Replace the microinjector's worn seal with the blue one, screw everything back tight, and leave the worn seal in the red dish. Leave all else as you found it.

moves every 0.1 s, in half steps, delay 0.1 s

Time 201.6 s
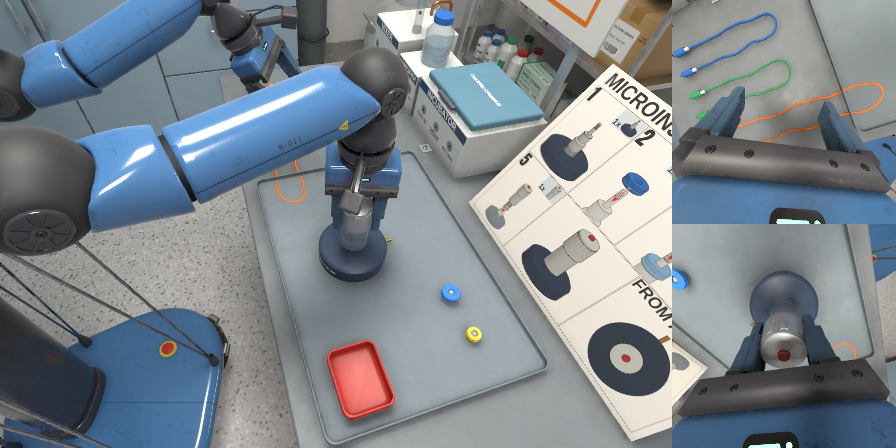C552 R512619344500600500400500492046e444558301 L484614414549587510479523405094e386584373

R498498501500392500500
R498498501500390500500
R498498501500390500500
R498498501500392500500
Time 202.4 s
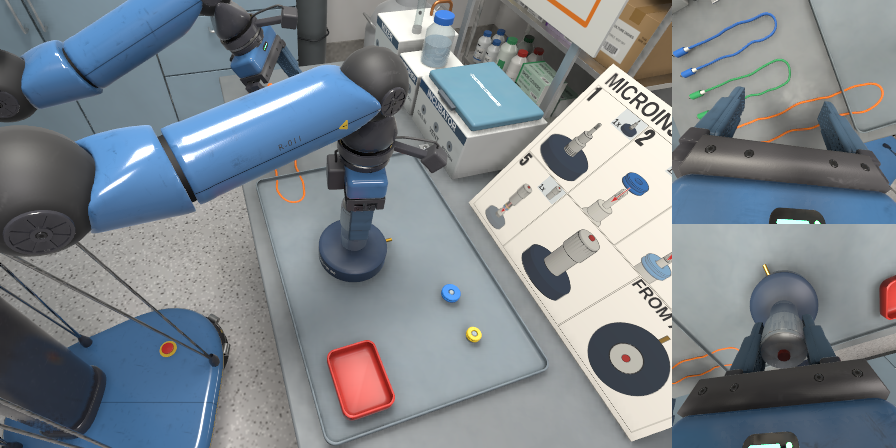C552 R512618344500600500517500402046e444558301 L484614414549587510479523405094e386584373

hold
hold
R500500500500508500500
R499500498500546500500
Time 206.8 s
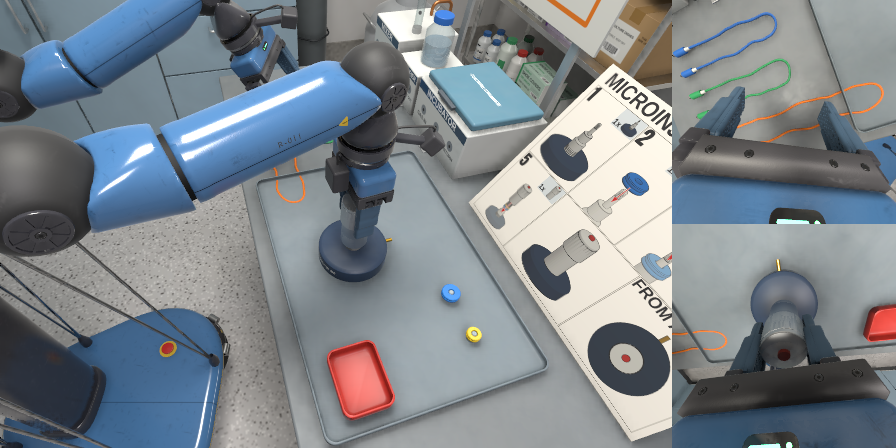C552 R512617344500600500536500407046e444558301 L484614414549587510479523405094e386584373

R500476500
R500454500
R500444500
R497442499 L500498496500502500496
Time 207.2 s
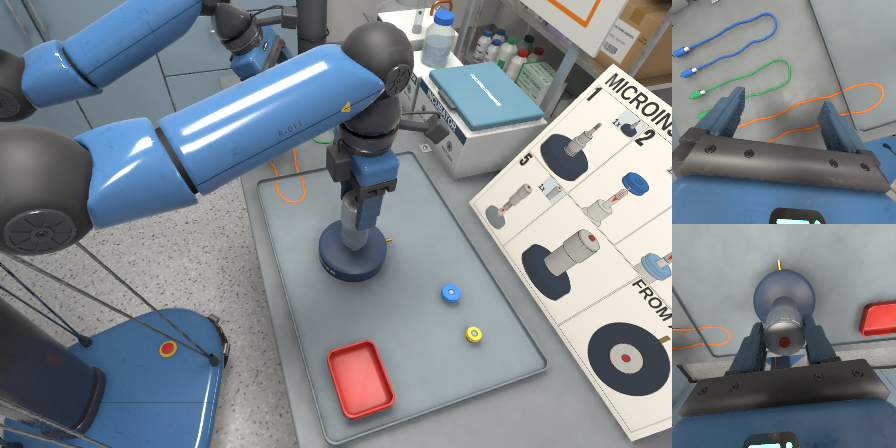C552 R512611344500600500536500407048e444558301 L484614414549587510479523405094e386584373

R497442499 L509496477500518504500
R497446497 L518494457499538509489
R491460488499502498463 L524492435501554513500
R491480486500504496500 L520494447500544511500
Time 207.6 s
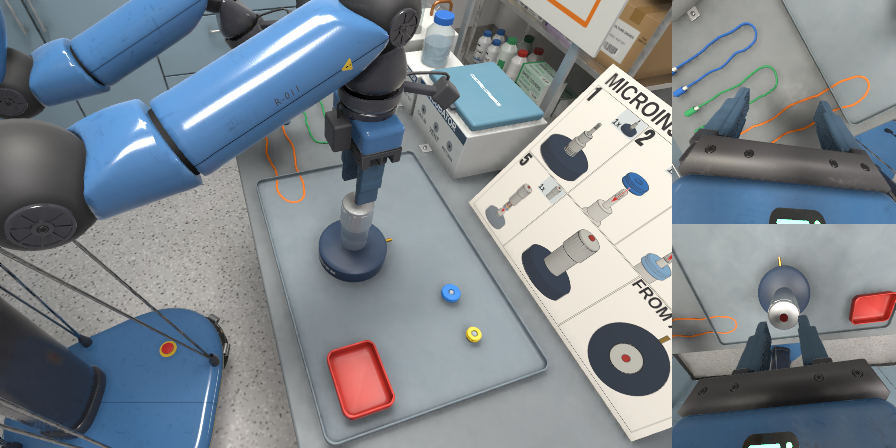C552 R512598343501600500535500406036e445557302 L486613407546589500460521411083e388584375

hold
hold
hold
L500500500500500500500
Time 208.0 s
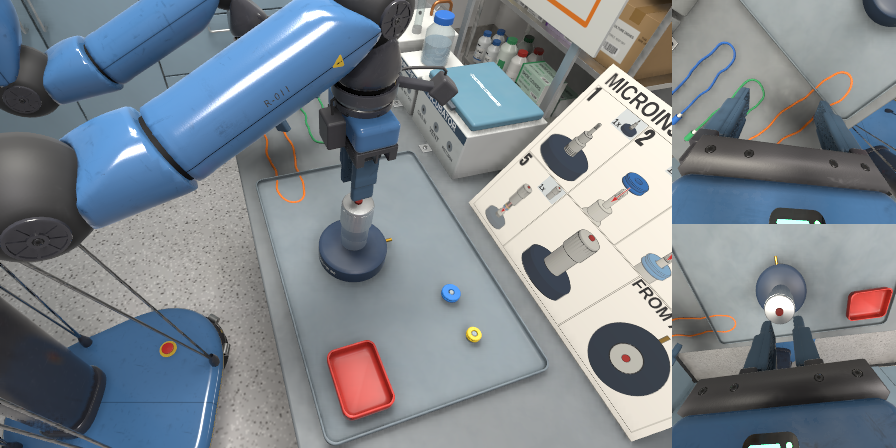C552 R511597342502600501534500406018e444559301 L488613402542590494447520418083e393584376

hold
R500500500500504500540
R501506502500516500540 L500498500
R501510504500528500540
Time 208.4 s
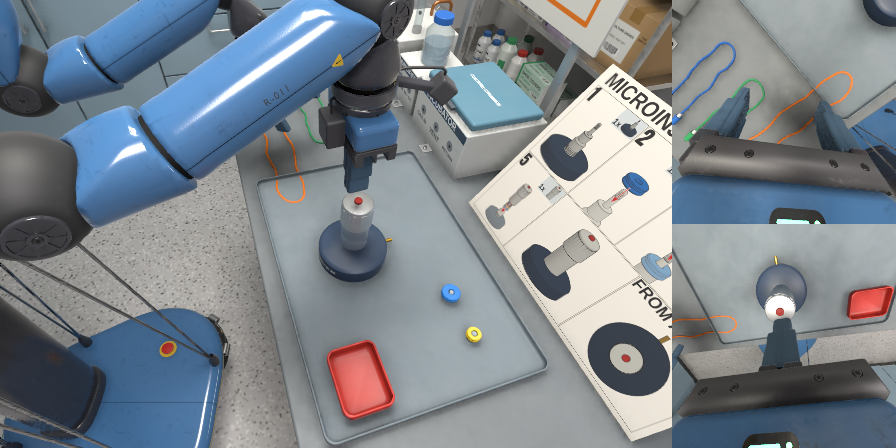C552 R511597342502600501531500405000e444559301 L488613402542590494447520418083e393584377

R503512503501534502540
R504512505501536502540
R504512505501536502533
R502512506501534502500
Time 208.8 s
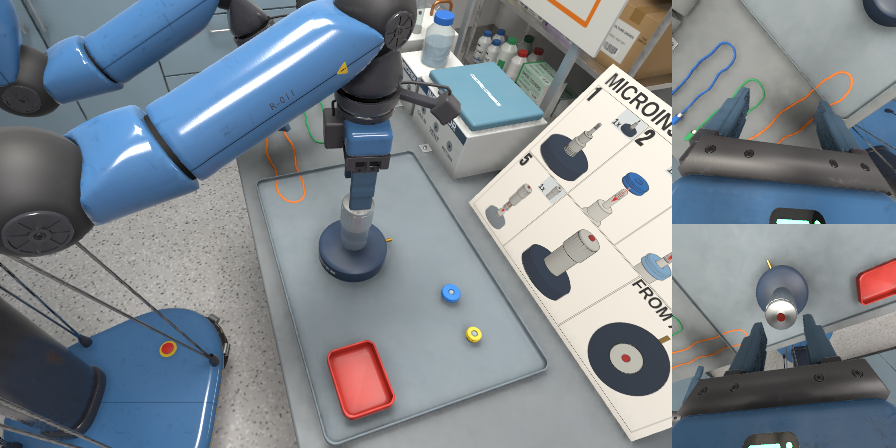C552 R511600343501600500505500400055e444558301 L488613402542590494447520418083e393584377

R501512504499534503500
R501510504500532500504
R501506502500518500500
R500506500
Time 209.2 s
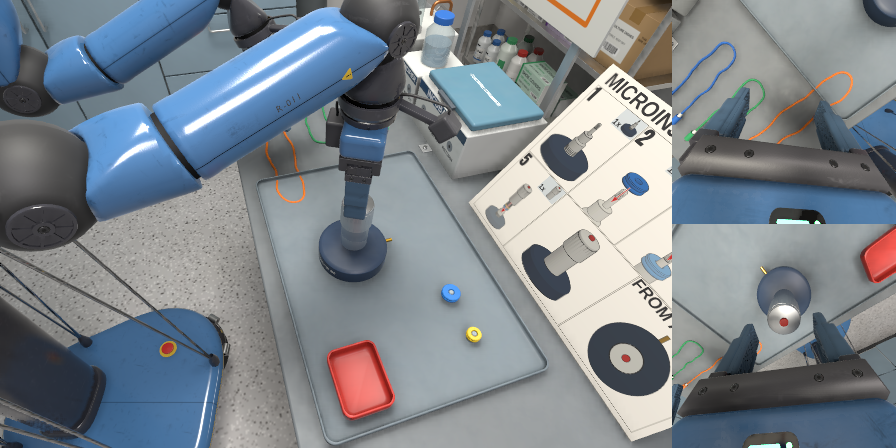C552 R512603344500600500481500402070e445557302 L488613402542590494447520418083e393584377

R500520500500500500500
R500540500
R500550500
R500550500
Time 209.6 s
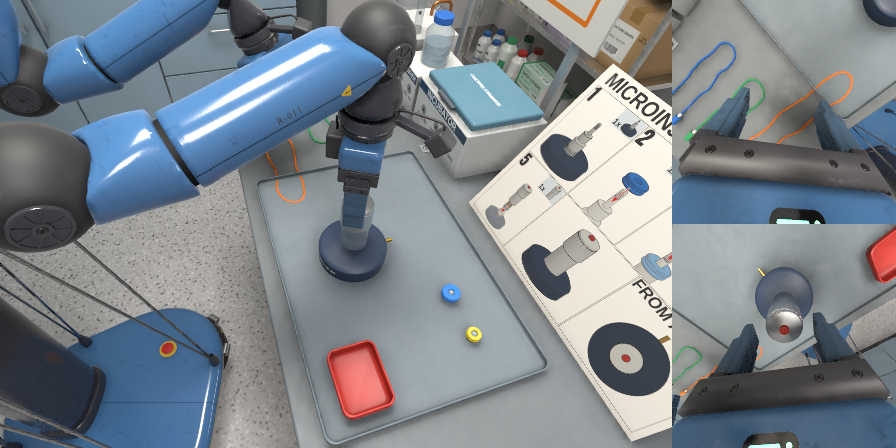C552 R512609344500600500480500402070e445557302 L488613402542590494447520418083e393584377

R500544500
R500534500
R497518499
hold
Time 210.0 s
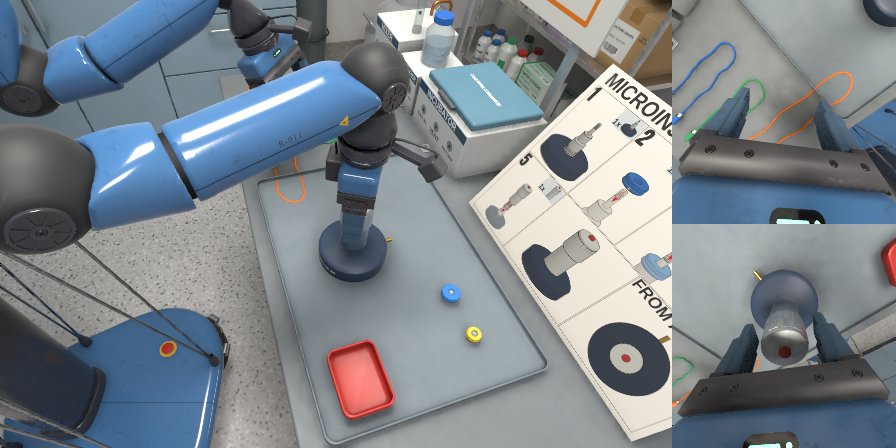C552 R512618344500600500481500402070e444558301 L488613402542590494447520418083e393584377

R500500500
R500498500500500500460
R500498500500500500460
R500500500500500500460
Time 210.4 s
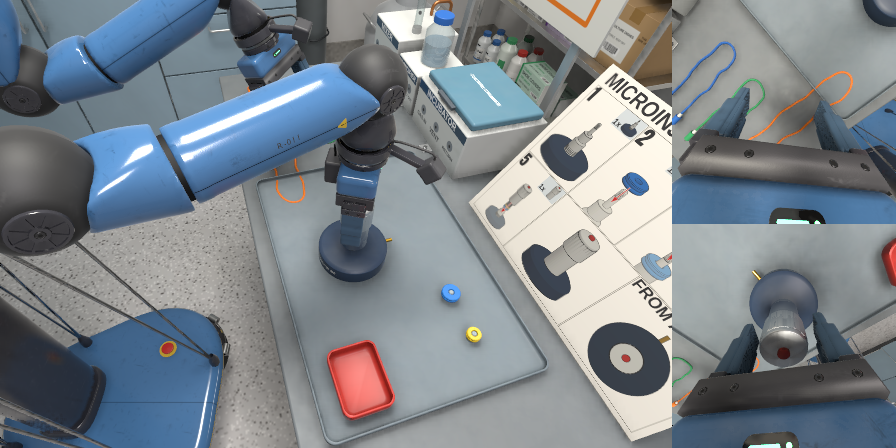C552 R512618344500600500481500402070e444558301 L488613402542590494447520418083e393584377

R500500500
R500498500500500500460
R500498500500500500460
R498498501500500500490
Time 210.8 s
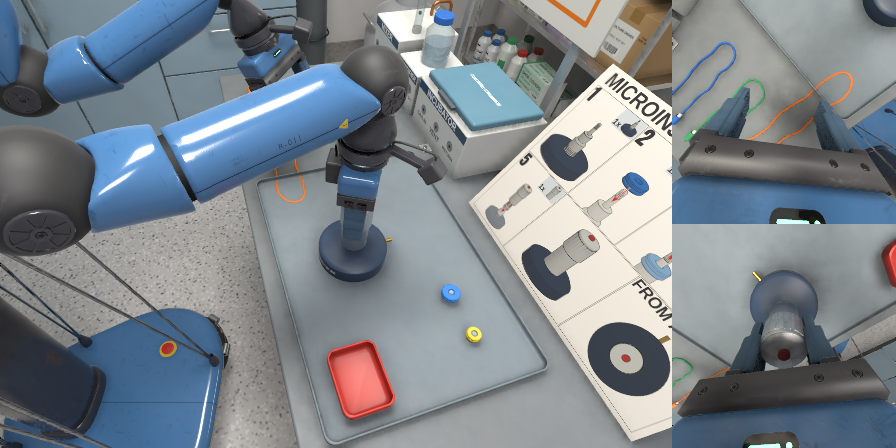C552 R512618344500600500480500402046e444558301 L488613402542590494447520418083e393584377

R498498501500500500490
R498498501500500500490
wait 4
R498496501500486500500
R498494501500476500500
R498492501500482500500
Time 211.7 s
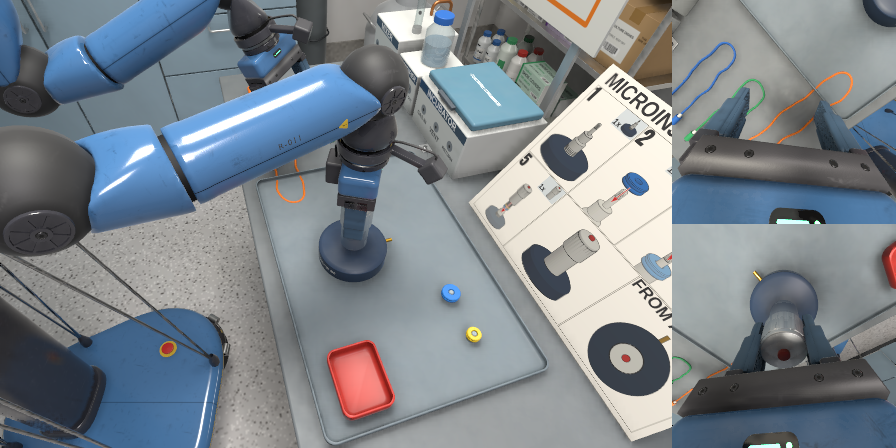C552 R512618344500600500485500401046e444558301 L488613402542590494447520418083e393584377

R498490501
hold
hold
hold
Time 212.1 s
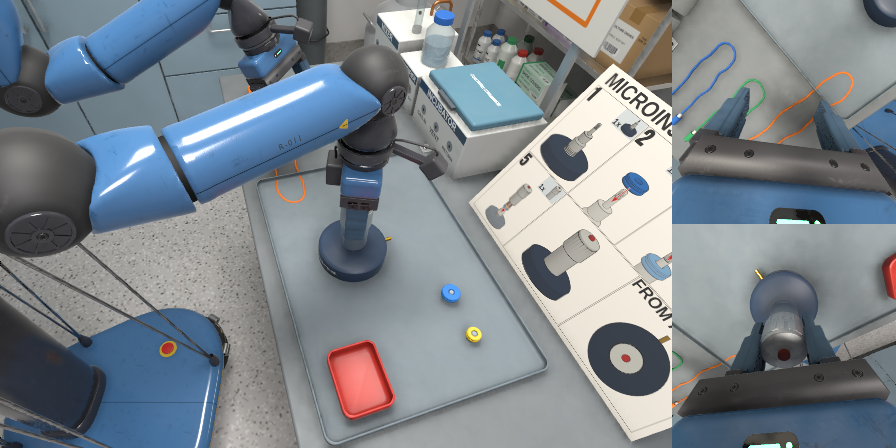C552 R512618344500600500490500400046e444558301 L488613402542590494447520418083e393584377

hold
hold
hold
hold
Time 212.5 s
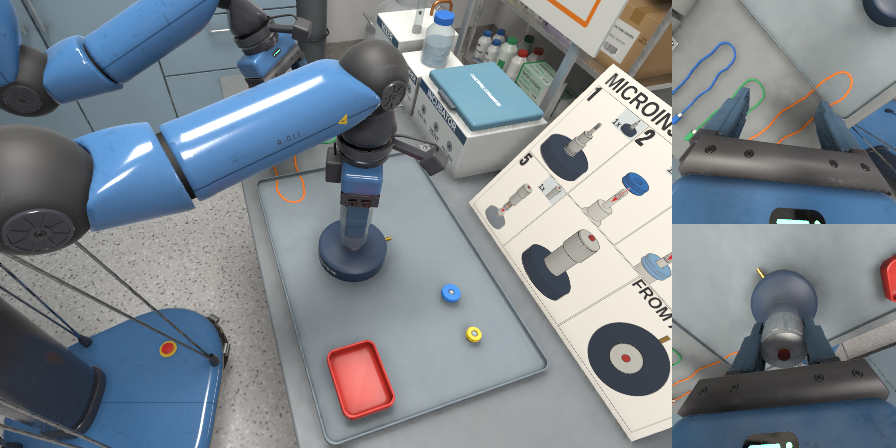C552 R512617344500600500493500400046e444558301 L488612402542590494447520418083e393584377

R500478500
R498454501
R498442501
R497440499
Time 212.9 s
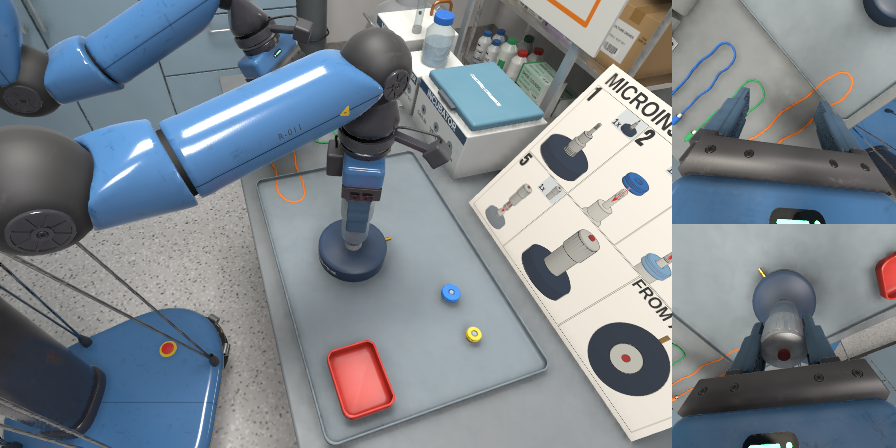C552 R512612344500600500492500400046e444558301 L488613402542590494447520418083e393584377

R499440498
R499444498500500500500 L500500496500504500496
R491456488499500498500 L509498477501520504500
R480472476500498494500 L515494456503538507490
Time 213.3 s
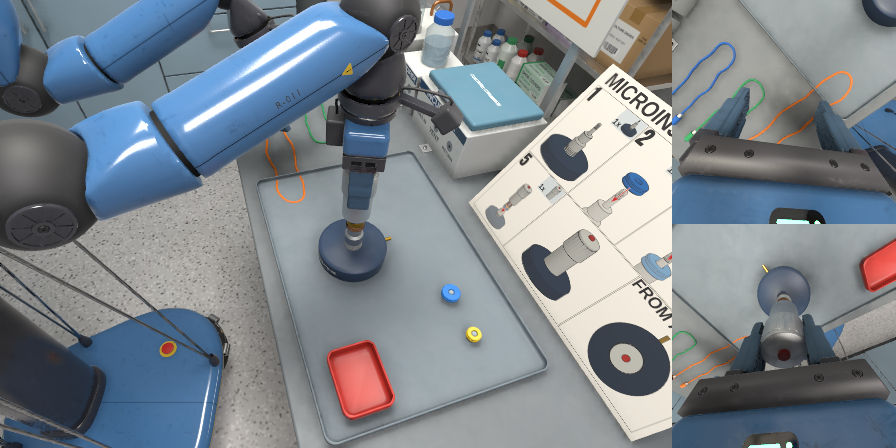C552 R512599344501600500492500400046e445557302 L488613402542590494446520418083e393584377

R465492453499496485500 L523490438504554511500
R451504433499496481500 L525490426506564515494
R441508424498496479500 L528488421508570514500
R440508420498496477500 L528486421509570514494
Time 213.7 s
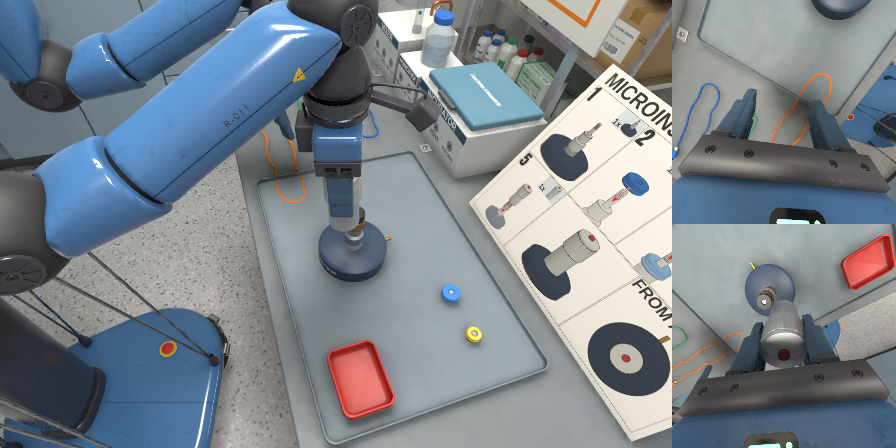C552 R505597334511599500495501400046e435567295 L493611389530594483418516446067e403583379

R440510420498496477500 L527488425511570511500
R438510423498496477500 L528490427512570510494
R439508425500494477500 L529492429514570508500
R440508422500494477500 L529492429515568505494
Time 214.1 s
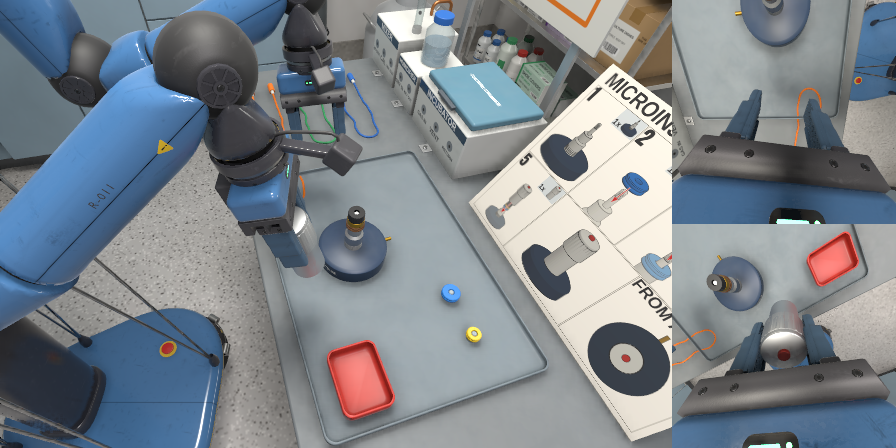C552 R493598319526597500498500400046e414580281 L498609374513597480401511491055e418580377

R440508422500496477500 L529494429514568503500
R442506426500496478500 L531496430515570501494
R452504441500496483500 L534498431516570498500
R464504456499498487500 L533498434514566497497
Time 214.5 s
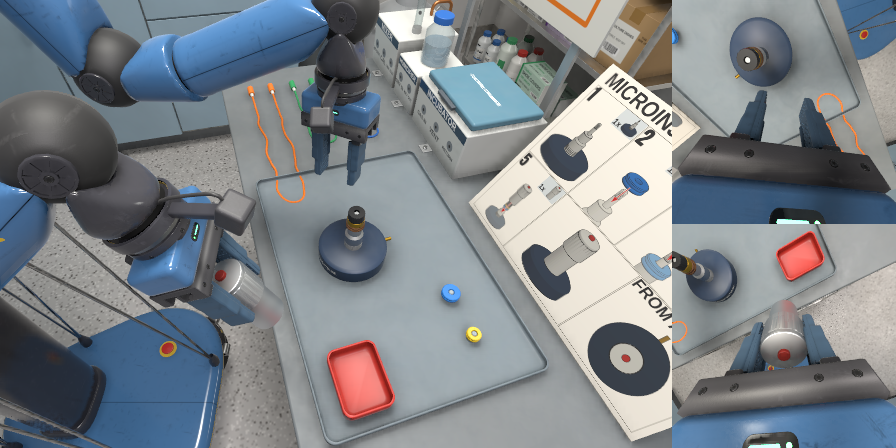C552 R478600300545590502502501400046e389584266 L506608356500600490414505550043e430574370

R479504472498498490500 L527500447511552496500
R487502483500500494500 L521500464507538497500
R493498492 L511500483504520499500
hold
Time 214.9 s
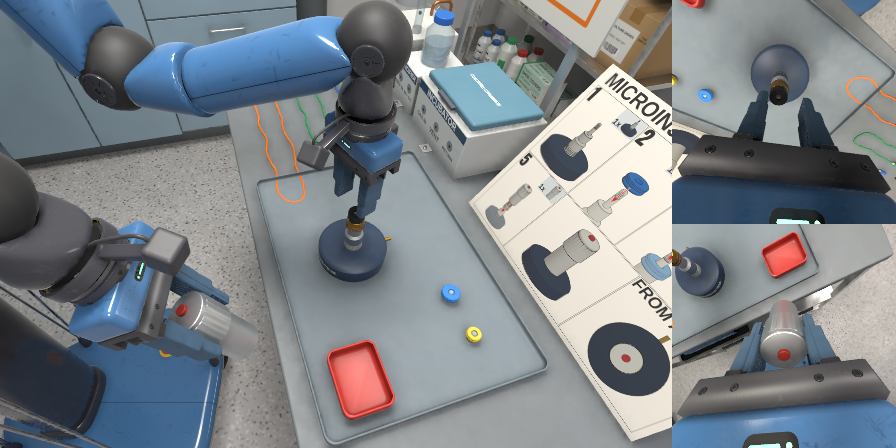C552 R472601293551586502504500400046e376583260 L512608344499600500442500581040e437570363

hold
hold
hold
hold
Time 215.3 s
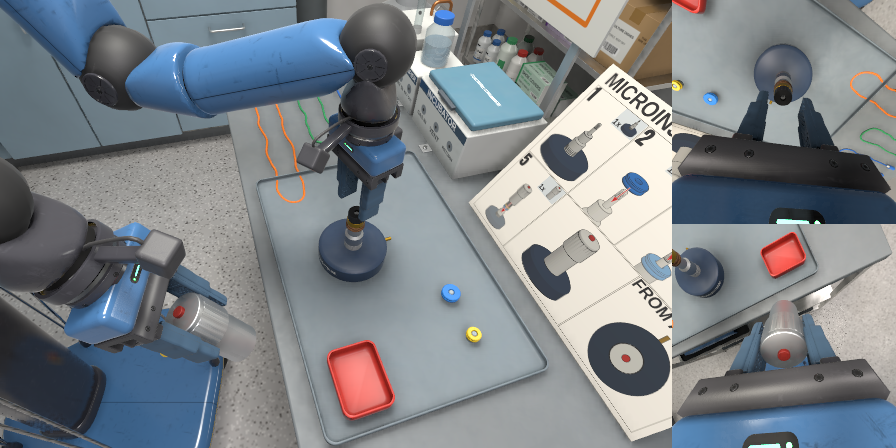C552 R472601293551586502503500400046e375583260 L512608344500600500443500582040e437570363

L500514500
L502528499
L500530500
L500524500
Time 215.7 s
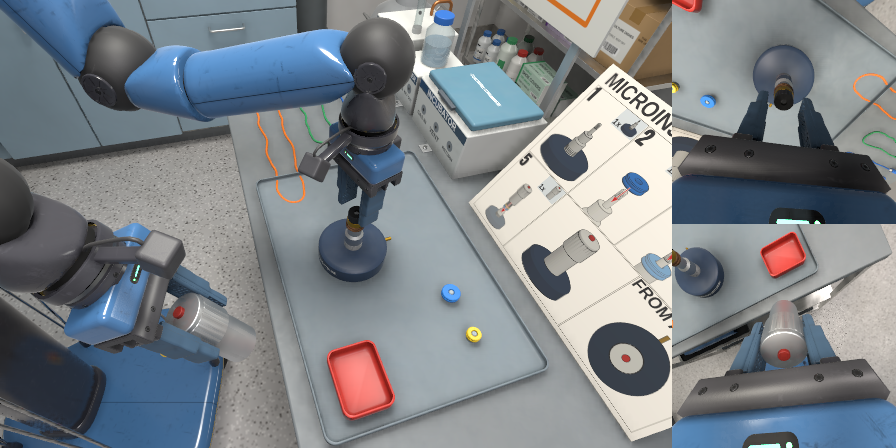C552 R472601293551586502503500400046e375583260 L512612344500600500443500582040e437570363

L497512499
L497502499
L500500500
L500500500500500500460
hold
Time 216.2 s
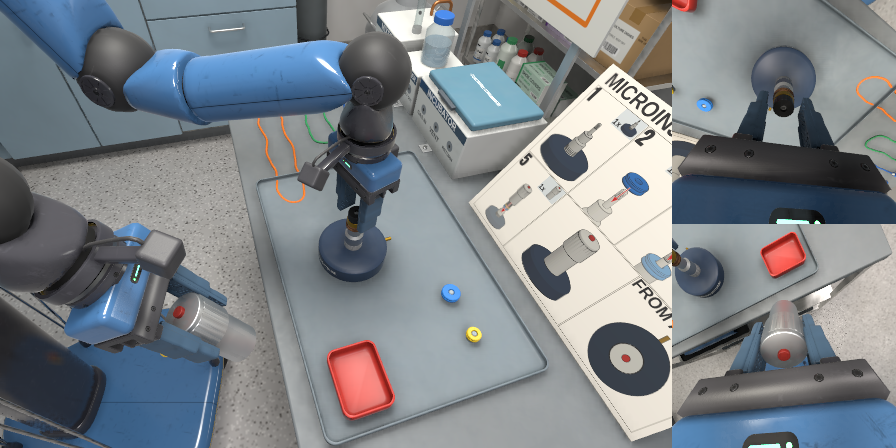C552 R472601293551586502503500400046e375583260 L512615344500600500443500582040e436570363

L500498500
hold
hold
hold
hold
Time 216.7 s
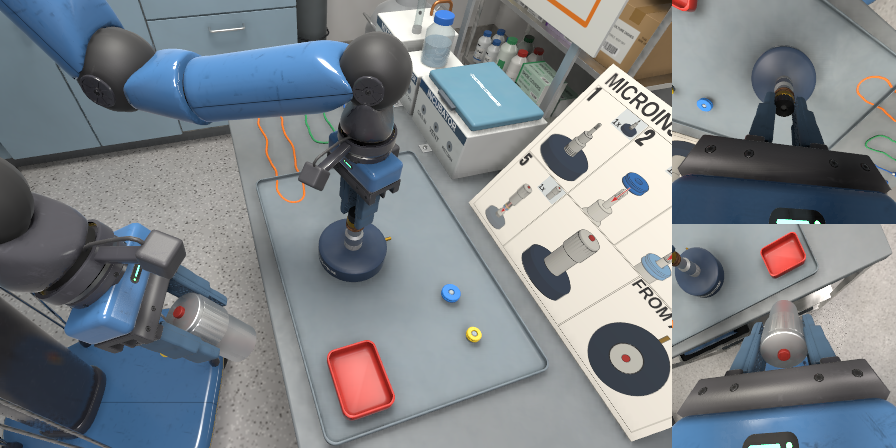C552 R472601293551586502503500400046e375583260 L512615344500600500443500582025e436570363

hold
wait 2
L500500500500462500500
L500498500500424500500
L500500500500410500500
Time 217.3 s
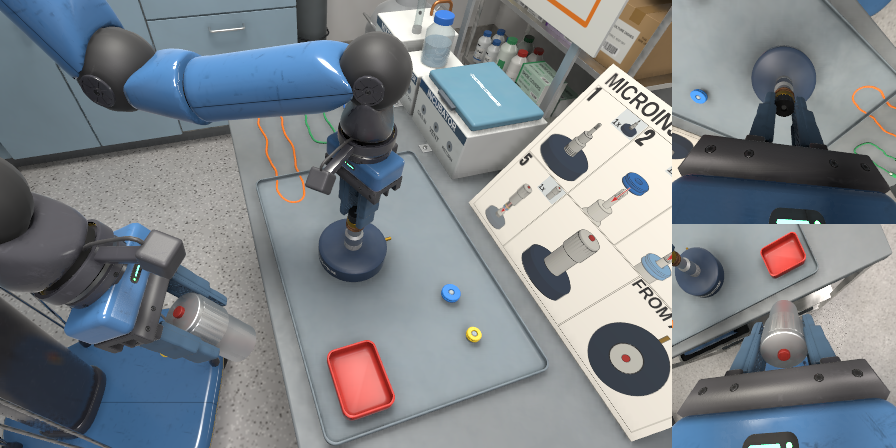C552 R472601293551586502503500400046e375583260 L512615344500600500428500570024e436570363

L500500500500408500500
L500500500500408500500
L500500500500410500500
L500498500500410500500
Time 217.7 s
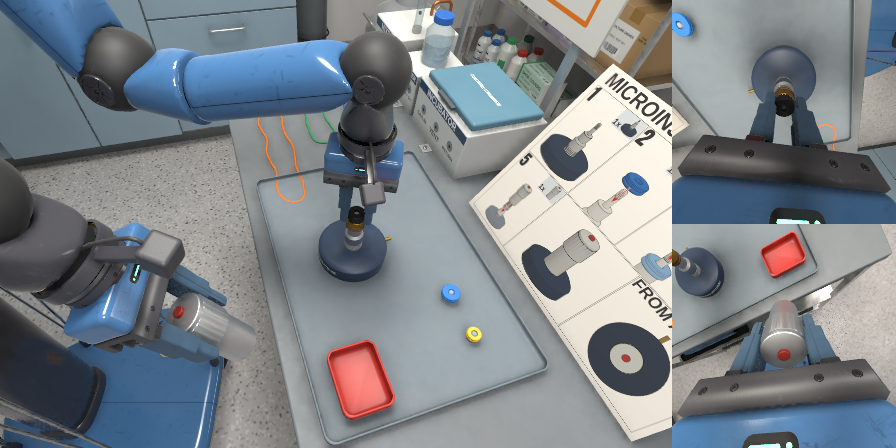C552 R472601293551586502503500400046e375583260 L512615344500600500400500507024e436570363

L500498500502410499500
L500500500502410499500
L500500500500408500500
L500500500500408500500
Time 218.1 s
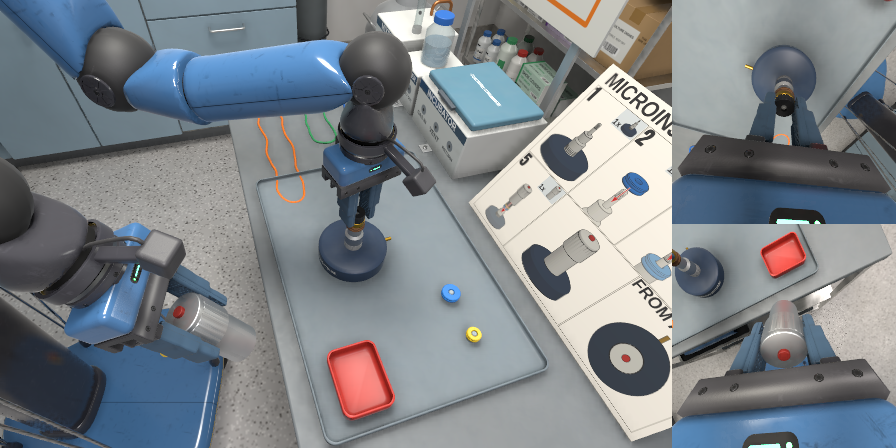C552 R472601293551586502503500400046e375583260 L512615344500600500414500449024e436570363

L500500500502416499510
L500500500500448500508
L500500500500482500500
hold
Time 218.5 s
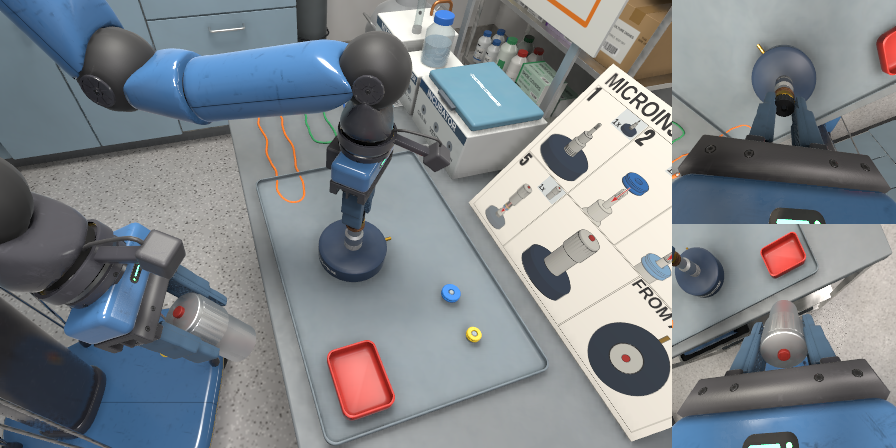C552 R472601293551586502503500400046e375583260 L512615344500600500456500410024e436570363

hold
hold
hold
hold
L500498500500508500500
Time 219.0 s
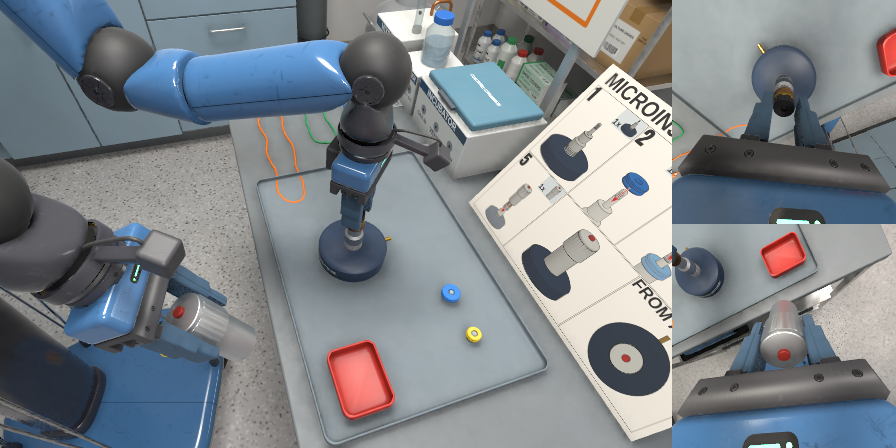C552 R472601293551586502503500400046e375583260 L512615344500600500457500410031e436570363

L498498501500546500500
L498498501500588500500
L498500501500606500500
L500500500500608500500
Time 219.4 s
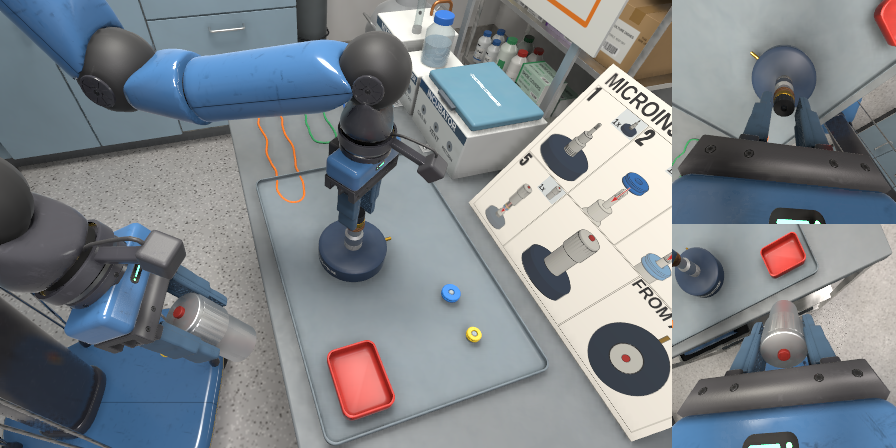C552 R472601293551586502503500400046e375583260 L512615344500600500428500430032e436570363

L500500500500608500500
L500498500500608500500
L500498500500610500500
L500500500500610500500
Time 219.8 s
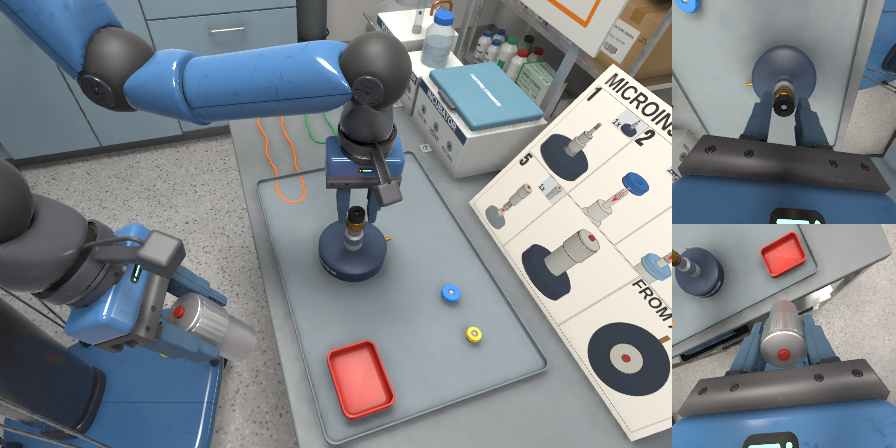C552 R472601293551586502503500400046e375583260 L512615344500600500400500506032e436570363

L500500500498608501500
L498500501498608501500
L498498501500610500500
L500500500500608500500
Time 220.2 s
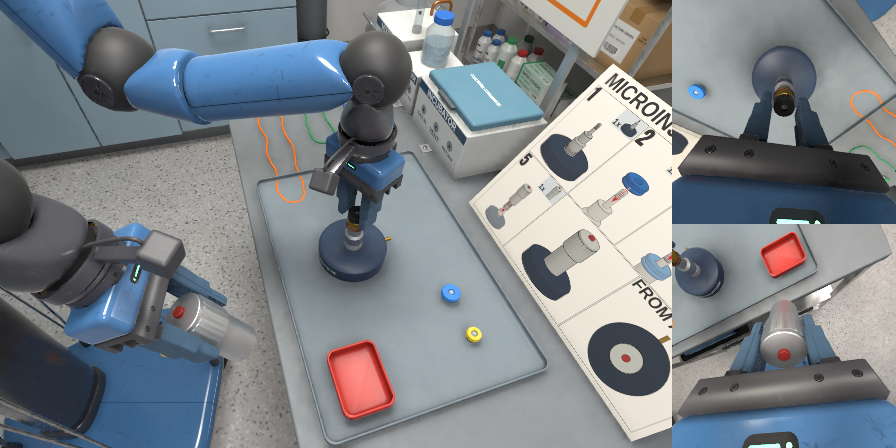C552 R472601293551586502503500400046e375583260 L512615344500600499438500579032e436570363

L500500500500608500500
L500498500500608500500
L498498501500608500500
L498500501500610500500
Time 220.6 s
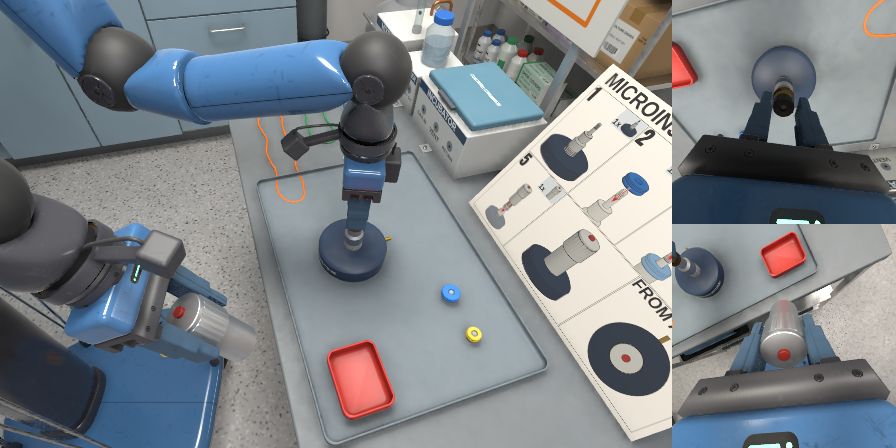C552 R472601293551586502503500400046e375583260 L512615344500600500506500600032e436570363

L500500500500610500500
L500500500500608500500
L500498500500608500500
L498498501500608500500
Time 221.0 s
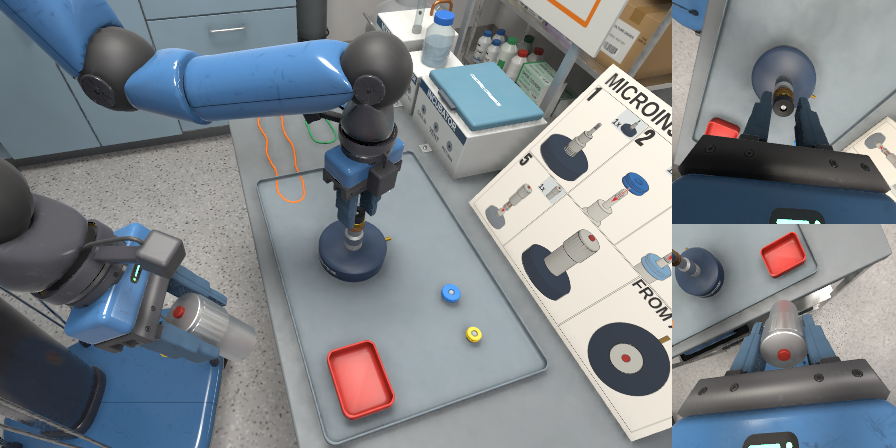C552 R472601293551586502503500400046e375583260 L512615344500600500584500553032e436570363

L500500500500608500500
L500500500500610500500
L499498498500610500500
L498498501500610500500
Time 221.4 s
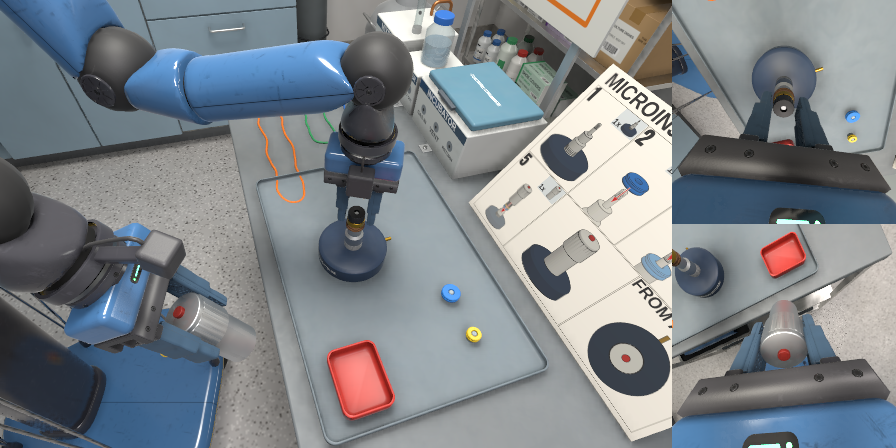C552 R472601293551586502503500400046e375583260 L512615344500600500596501473032e436570363

L498500501500608500500
L500500500500608500500
L500500500500610500500
L500500500500602500500
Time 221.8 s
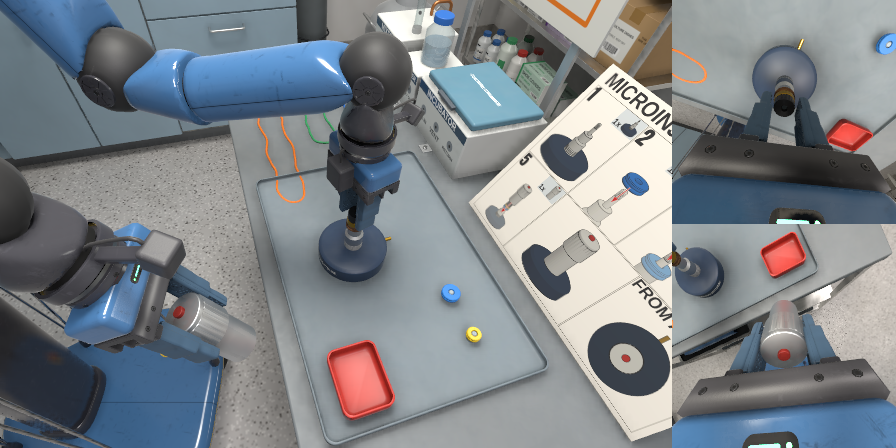C552 R472601293551586502503500400046e375583260 L512615344500600501544501410032e436570363

L500500500498562501500
L500498500498520501500
hold
L498498501500500500468
